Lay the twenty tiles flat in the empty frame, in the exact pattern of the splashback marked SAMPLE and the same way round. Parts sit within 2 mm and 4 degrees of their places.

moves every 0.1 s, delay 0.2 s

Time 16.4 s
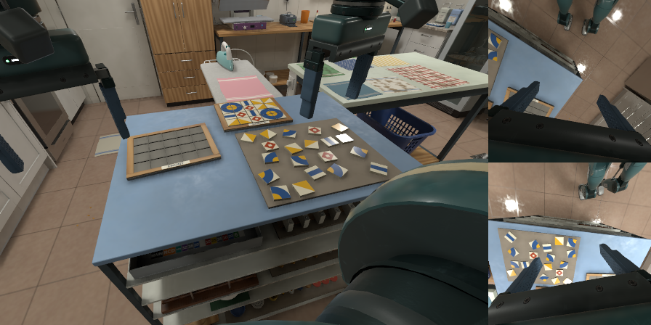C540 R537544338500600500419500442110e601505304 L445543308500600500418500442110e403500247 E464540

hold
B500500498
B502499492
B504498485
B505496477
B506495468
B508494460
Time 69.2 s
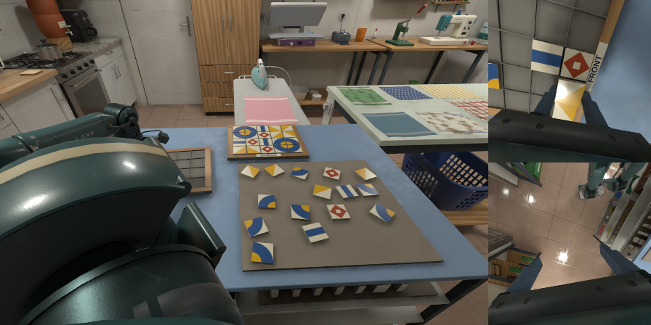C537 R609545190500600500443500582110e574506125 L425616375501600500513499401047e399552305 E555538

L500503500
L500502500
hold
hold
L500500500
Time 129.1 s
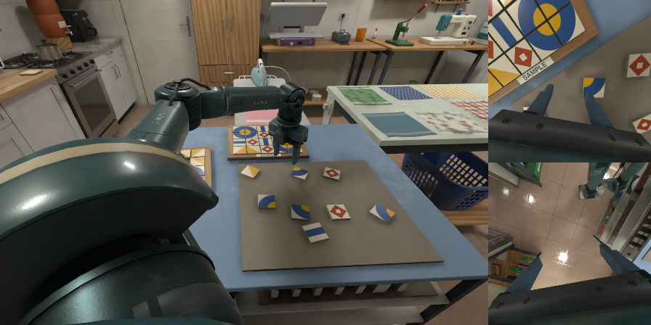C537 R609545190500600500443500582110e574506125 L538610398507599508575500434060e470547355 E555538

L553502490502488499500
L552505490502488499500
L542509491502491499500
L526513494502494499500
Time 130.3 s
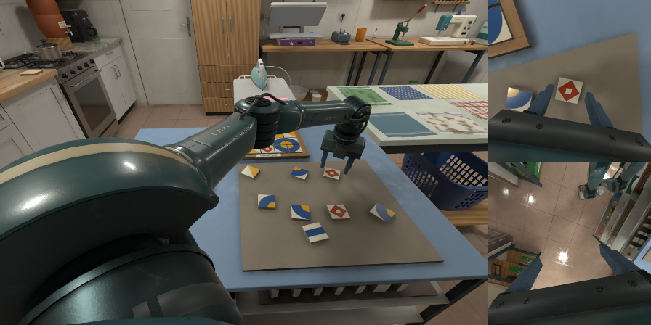C537 R609545190500600500443500582110e574506125 L574615390506599513590500457060e505551347 E555538

L500506500
hold
hold
L500500500500500500479
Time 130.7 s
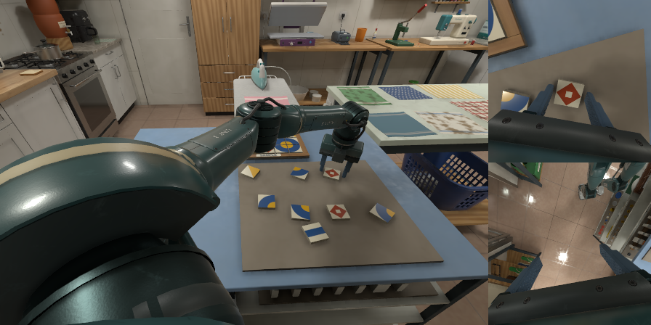C537 R609545190500600500443500582110e574506125 L574619390506599513590500456060e506553346 E555538

hold
hold
hold
L500498500
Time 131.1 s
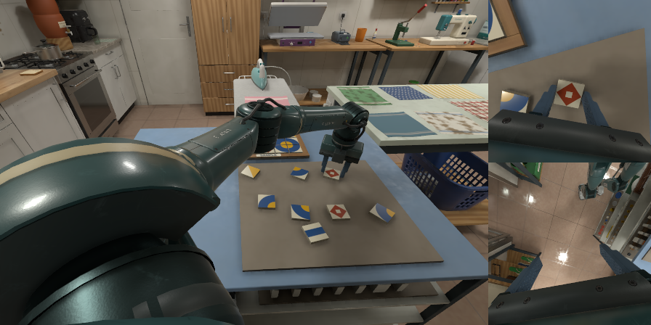C537 R609545190500600500443500582110e574506125 L574619390506599513590500456048e506553346 E555538

L499491501
L495483501
L480480502500498500500
L463482503500496500500
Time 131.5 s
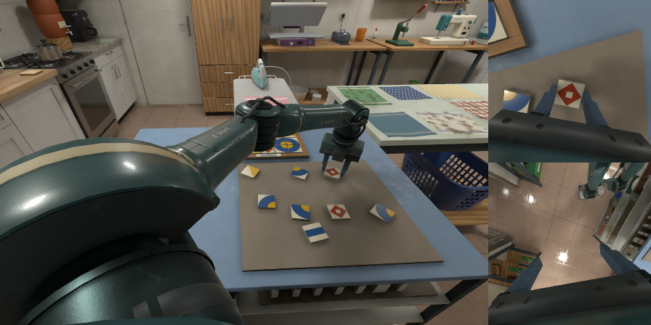C537 R609545190500600500443500582110e574506125 L573617391506599513590500456047e506552347 E555538

L450488504500494500500
L447493504499493500500
L445497505499493500500
L445499504499493500500
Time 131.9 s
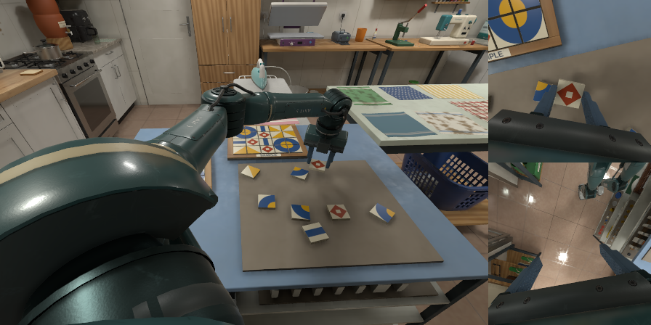C537 R609545190500600500443500582110e574506125 L557610392506599514593500462047e490548353 E555538

L444500504500493500500
L444500504500493500500
L444501505500493501500
L445500505499494501500
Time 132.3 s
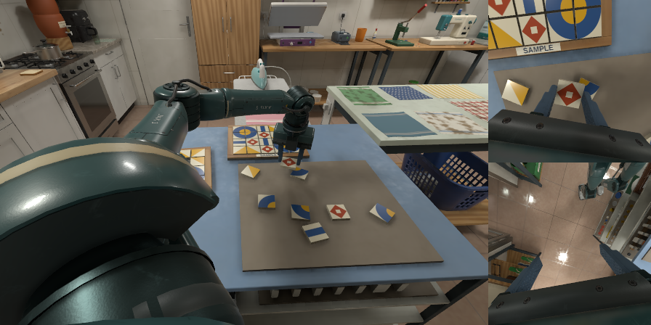C537 R609545190500600500443500582110e574506125 L534610394505599514596500472047e467547355 E555538

L445500505499494500500
L445500504500493500500
L445500504500493500500
L445499505500493500500
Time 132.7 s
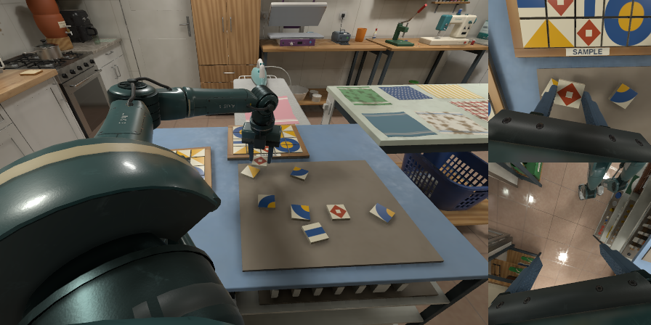C537 R609545190500600500443500582110e574506125 L511610396503599514598500481047e447545352 E555538

L444500505500493500500
L444500504500493501500
L446500504499494501500
L446500505499494500500
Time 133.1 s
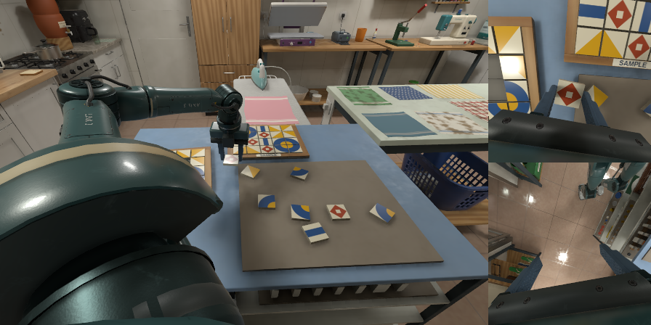C537 R609545190500600500443500582110e574506125 L488610398502599515600500491047e431542344 E555538

L445500505500493500500e474496480
L445500504500493500500e476499479
L446500504500493500500e480497480
L445501505500493501500e484495483
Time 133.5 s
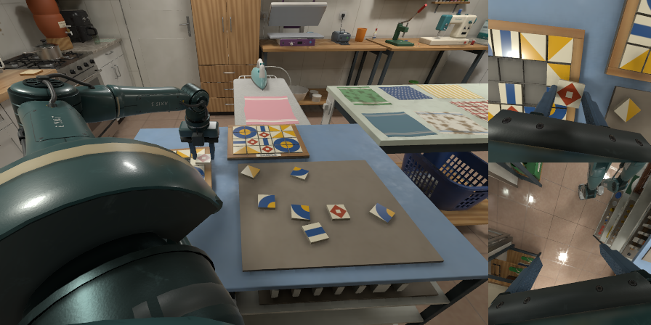C537 R609545190500600500443500582110e574506125 L465610400500599514600500501047e420539336 E555538

L447503505500494501500e487495485
L453505504500494500500e490497488
L465508503e494499493
L479511502500498501500e498500497
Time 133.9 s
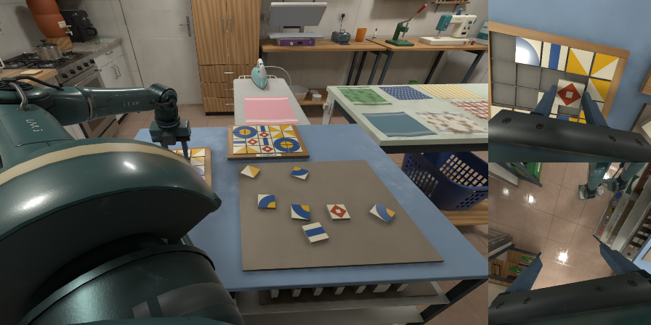C537 R609545190500600500443500582110e574506125 L442611402498599514599500510047e413537329 E555538

L491507501e500501500
L498503500500499500500
hold
hold
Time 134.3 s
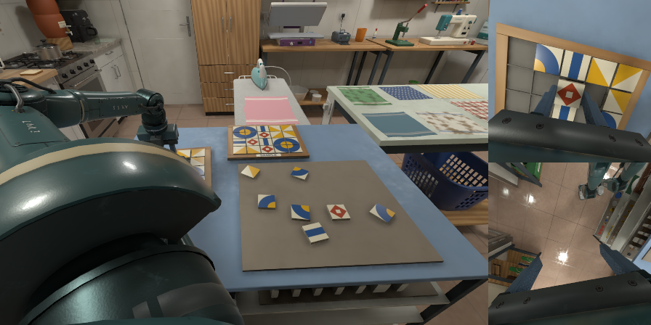C537 R609545190500600500443500582110e574506125 L434614402497599514599501513047e411537327 E555538

L500503500
L500507500
L500509500
L500508500
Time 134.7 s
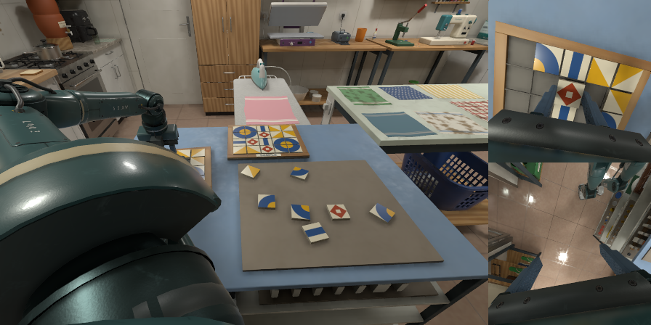C537 R609545190500600500443500582110e574506125 L434615402498599514599500514047e411537327 E555538

L500505500
L500503500
hold
hold
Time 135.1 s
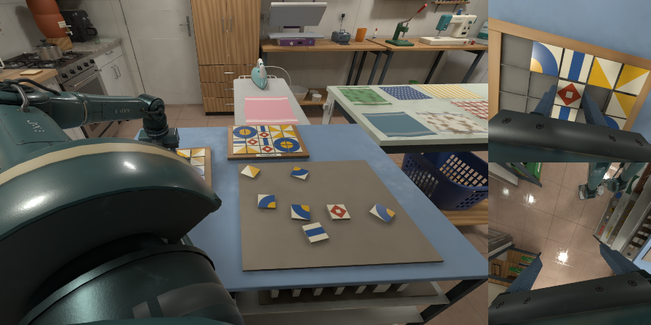C537 R609545190500600500443500582110e574506125 L434618402498599514599500514047e412538328 E555538

L500500500500500500510
L500500500500500500506
hold
hold
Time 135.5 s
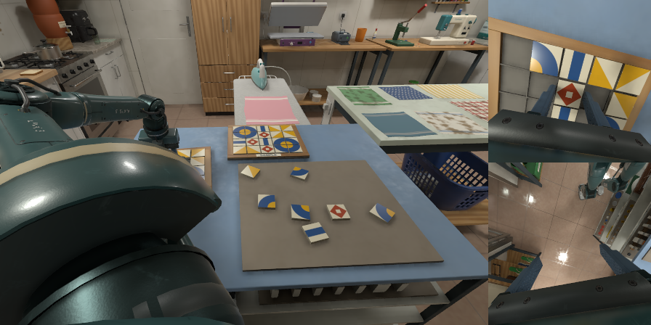C537 R609545190500600500443500582110e574506125 L434618403498599514599500514056e412538328 E555538

L500499500500500500506
L503492500500501500500
L508484499500503500500
L523481497499506500500
L539484494497510500500
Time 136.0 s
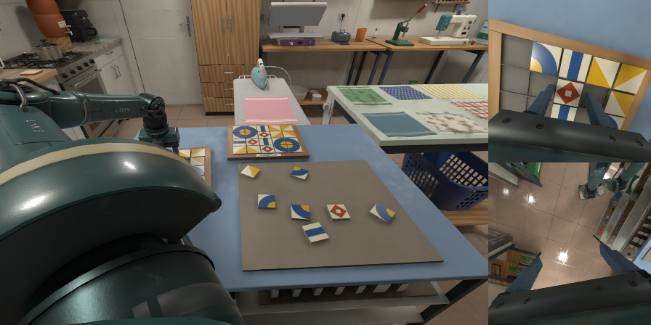C537 R609545190500600500443500582110e574506125 L435617402498599514599500513059e412538328 E555538

L552490493497514500500
L555495493497515500500
L557498492496515500500
L556500492496515500500
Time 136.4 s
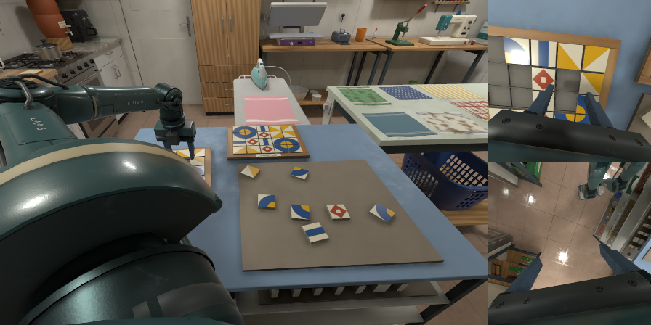C537 R609545190500600500443500582110e574506125 L452610400500599511600501497059e414537330 E555538

L557500493497515500500
L556500493497515500500
L557501493497515501500
L555502493497515501500
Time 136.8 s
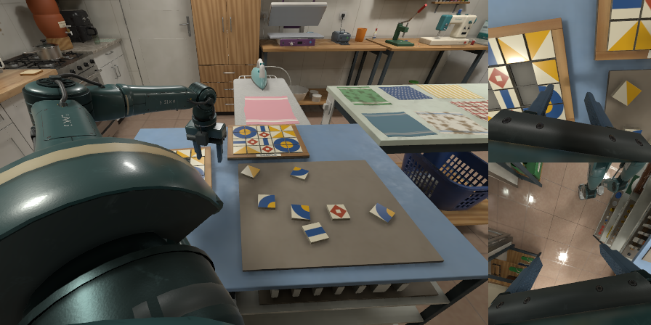C537 R609545190500600500443500582110e574506125 L476609397501600506597500475059e423540339 E555538

L553504493497514501500
L549508493497513501500e536506518
L536512495498509500500e528504512
L521512497499505500500e518503507
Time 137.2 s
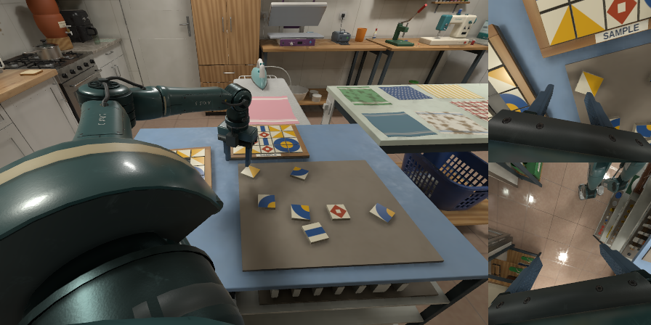C537 R609545190500600500443500582110e574506125 L498611394500600502590500456059e437543348 E555538

L507509499500502500500e506502502
hold
hold
hold
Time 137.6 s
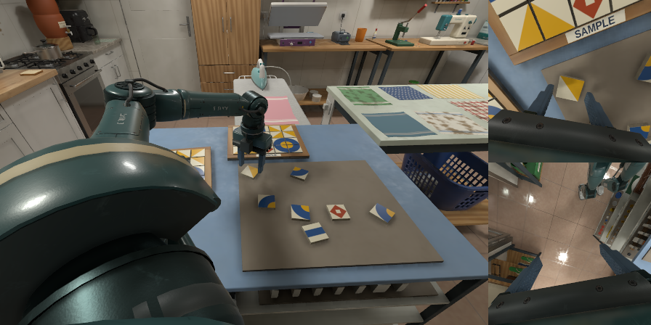C537 R609545190500600500443500582110e574506125 L506615393500600500586500449059e446545351 E555538

L500506500500501500500
L500512500
L500512500
L500506500
L500502500
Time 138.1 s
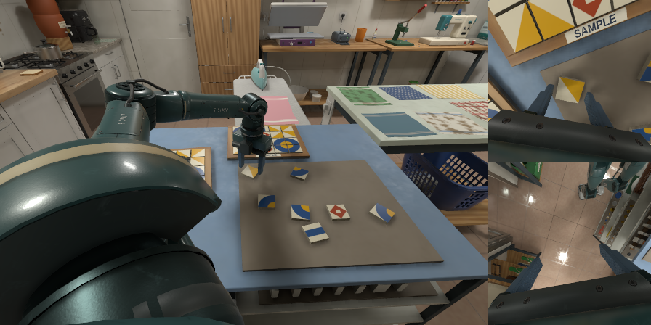C537 R609545190500600500443500582110e574506125 L506617393500600500586500448059e446545351 E555538

hold
L500500500500501500479
hold
hold
hold
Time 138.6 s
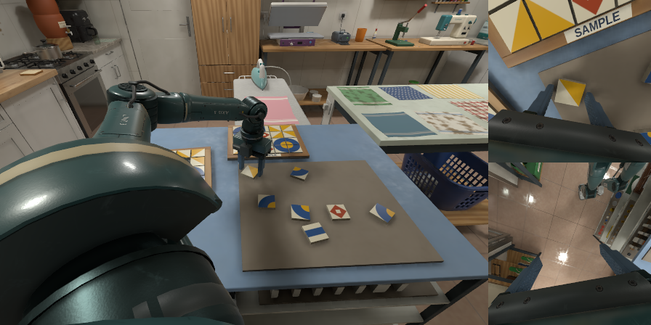C537 R609545190500600500443500582110e574506125 L506619393500600500585500448059e446546351 E555538

hold
hold
hold
hold
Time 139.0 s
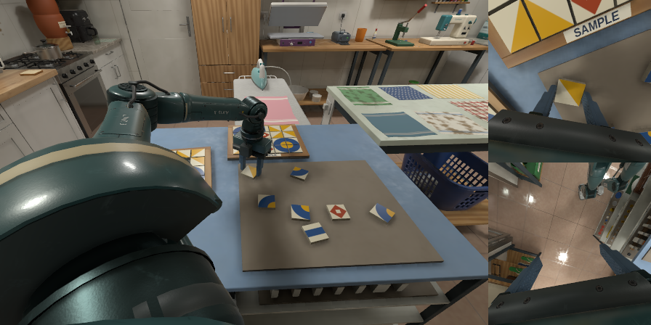C537 R609545190500600500443500582110e574506125 L506619393500600500585500448048e446546351 E555538

L499495500
L498487500
L489481502500505500500
L474480505499511500500
L462484507499516500500
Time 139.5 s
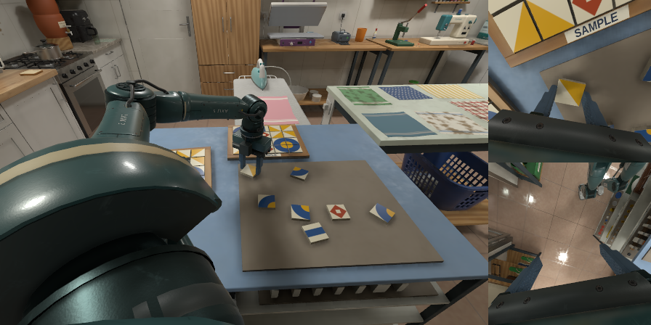C537 R609545190500600500443500582110e574506125 L506617393500600500585500448047e445545351 E555538

L456490508499519500500
L455495508500520500500
L454498508500520500500
L454499508500520500500
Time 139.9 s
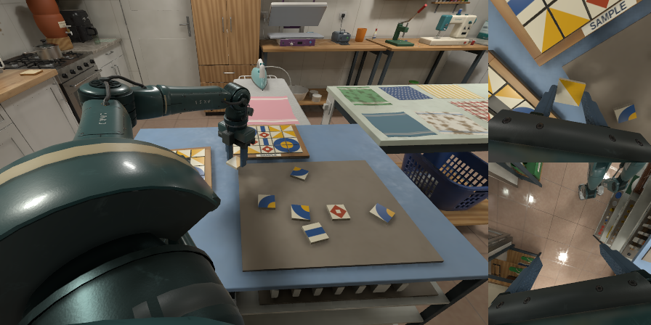C537 R609545190500600500443500582110e574506125 L492610395500600500572500431047e436543347 E555538

L455500509500519500500
L455501509499519500500
L455501508499520500500
L456502508500520499500
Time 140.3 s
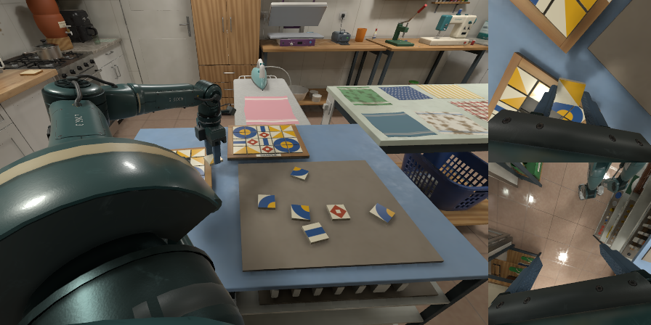C537 R609545190500600500443500582110e574506125 L473610399500600501550501413047e426541341 E555538

L457504507500519499500
L464507506500515500500
L476510504500511500500
L487510503500506500500
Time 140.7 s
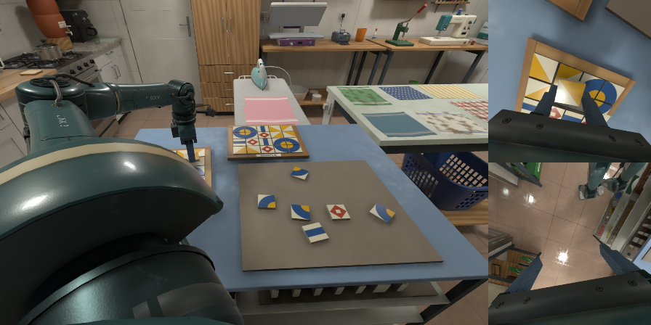C537 R609545190500600500443500582110e574506125 L454611402501600500524500403047e421539337 E555538

hold
hold
hold
L500504499500501500500
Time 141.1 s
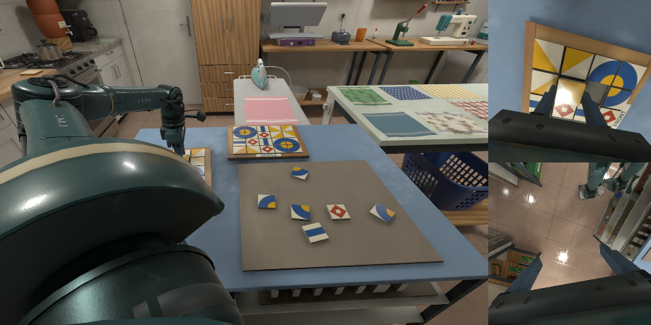C537 R609545190500600500443500582110e574506125 L447614404501600500514500401047e420539336 E555538

L500507499500502500500
L501508500
L501506501
L500504500
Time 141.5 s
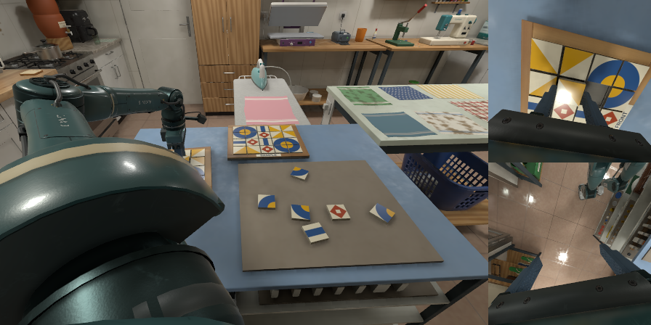C537 R609545190500600500443500582110e574506125 L447616403501600500512500401047e420539337 E555538

L500502500
L500501500
hold
hold
L500501500500500500510
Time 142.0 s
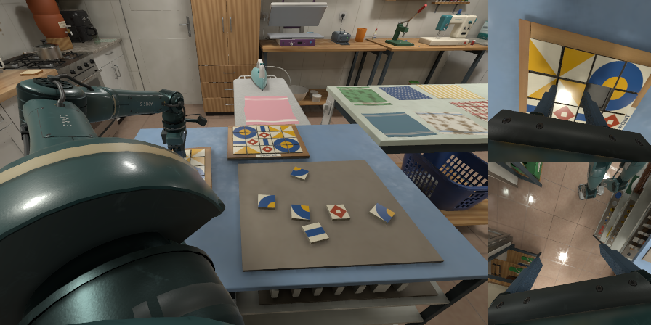C537 R609545190500600500443500582110e574506126 L447618404501600500512500401047e421539337 E555538

L500501500500500500506
hold
hold
L501496500500500500507
L504488499e496503498
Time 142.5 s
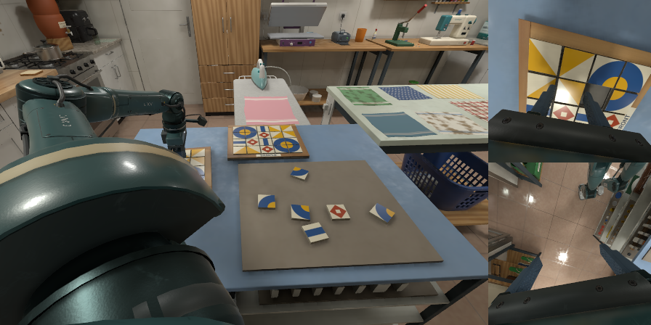C537 R609545190500600500443500582110e574506126 L447618403501600501512500401053e421539337 E555538

L515483495500498500500
L531483488500496500500
L544487484500495500500
L551492482499494501500
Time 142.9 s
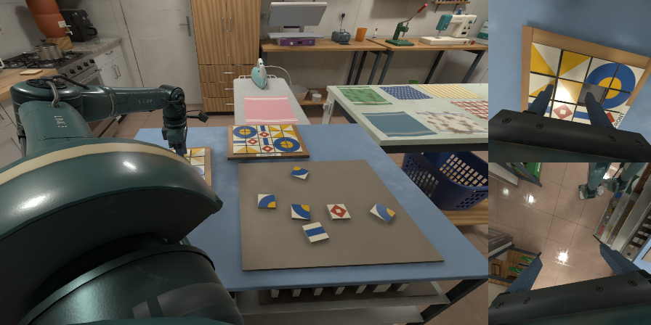C537 R609544190500600500443500582110e574506126 L450613402501600501513501401060e420539336 E555538

L554497481499494501500
L553500480500494500500
L553500480500494500500
L553500480500494500500
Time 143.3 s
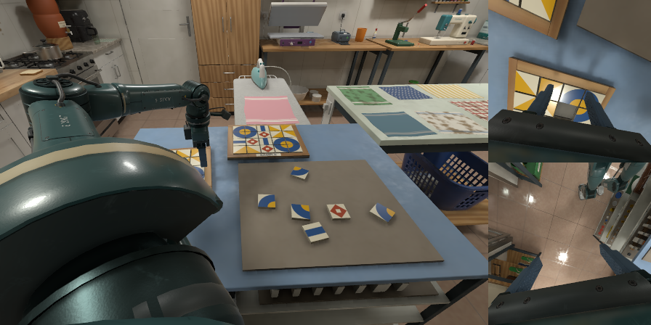C537 R609544190500600500443500582110e574506126 L470609395500600500521500402060e423540339 E555538

L554500481500494500500
L553501480500493500500
L553500481500493500500e529503517
L553500480500494499500
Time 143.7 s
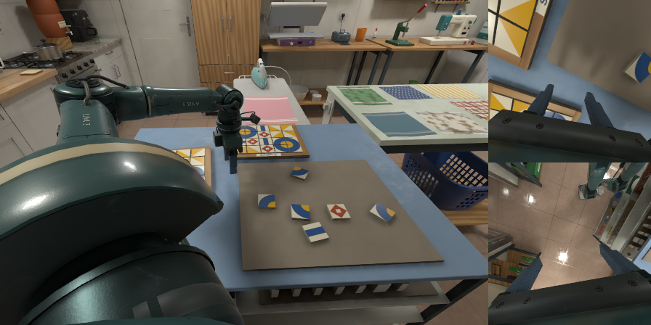C537 R609544190500600500443500582110e574506126 L493609387500600500530500404060e432542345 E555538

L554499481501494499500
L553501480500494500500
L553500481500494500500
L553500481500494500500
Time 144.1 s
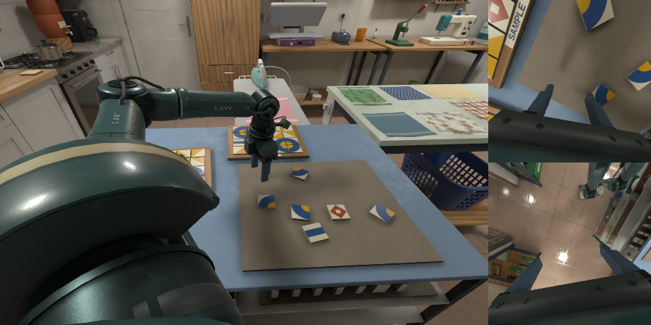C537 R609545190500600500443500582110e574506125 L515610378500600500538500408060e446544351 E555538

L554500481501494500500
L554500481501494500500e547502503
L554500480500494500500e548502500
L553500481500493500500e550500497
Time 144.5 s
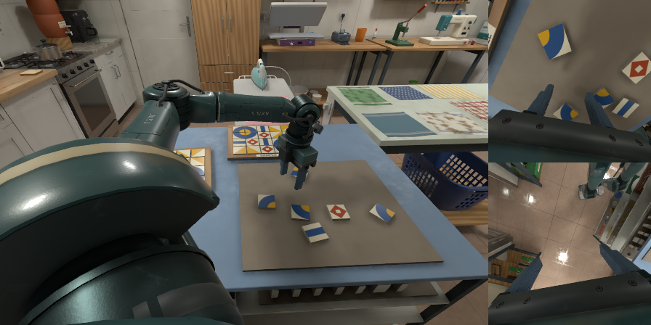C537 R609545190500600500443500582110e574506125 L537610370500600500547500411060e464547355 E555538

L553501480500494500500e550504493
L553499481501494499500e550504489
L553501480501494499500e551504485
L554501481501494499500e552501481
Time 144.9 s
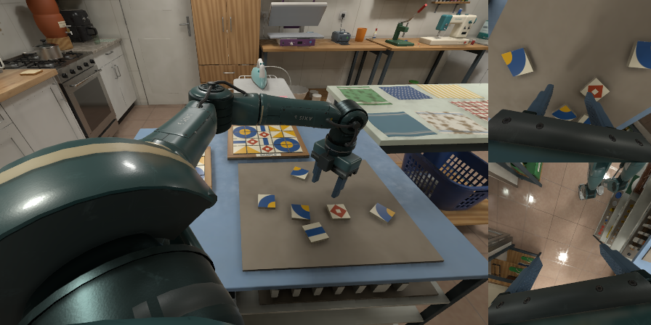C537 R609545190500600500443500582110e574506125 L560609362500600500555500416060e486548354 E555538

L552503481500494500500
L550504482500494500500
L541509484500495499500
L527513490
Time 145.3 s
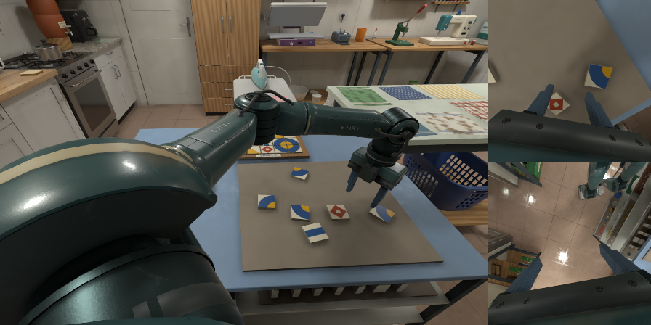C537 R609545190500600500443500582110e574506125 L582610354500600500562500422060e508549346 E555538

L513512496501499499500
hold
hold
L500500500500500500500
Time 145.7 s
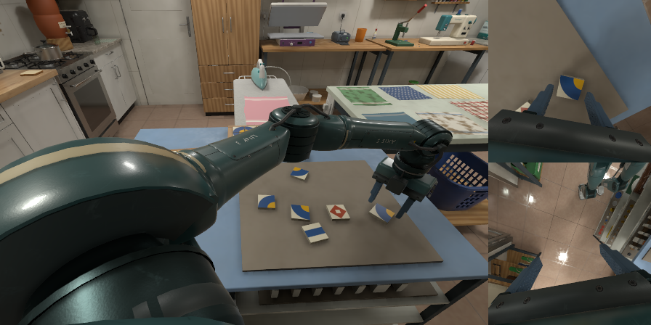C537 R609545190500600500443500582110e574506125 L595615349500600500566500425060e521551337 E555538

hold
hold
L499507500
L499513500499501500500
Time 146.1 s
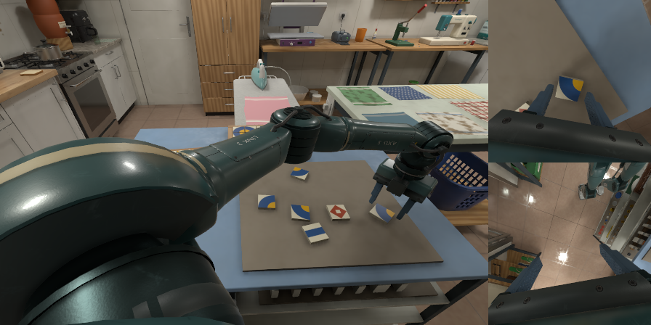C537 R609545190500600500443500582110e574506125 L595615349500600501566500425060e521552336 E555538

L499512500
L500506500
hold
hold
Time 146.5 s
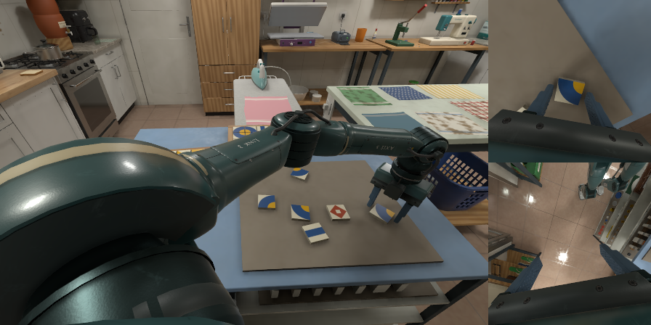C537 R609545190500600500443500582110e574506125 L595619349500600500565500424060e522553336 E555538

L500500500500500500479
hold
hold
hold
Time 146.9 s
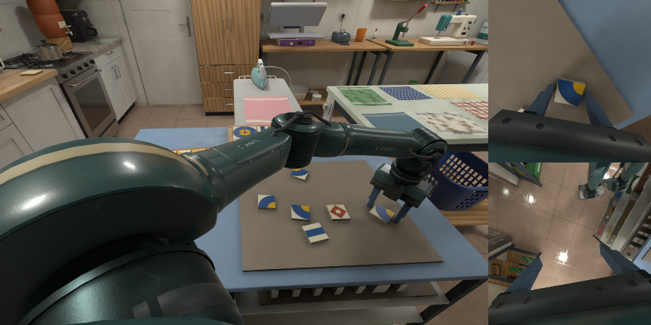C537 R609545190500600500443500582110e574506125 L595619349500600500565500424055e522554336 E555538

L500499500
L499491500
L495483502500501500500
L481479506500502500500
